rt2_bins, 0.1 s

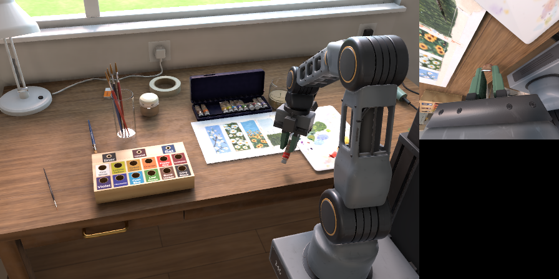R 46 -335 71, 14 16 -98, -71 70 1, 15. Base. Camera 524 496 794, -23 -76 -61, -96 27 3

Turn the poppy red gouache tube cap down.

0 128 129 129 119 139 109 255 128 128 128
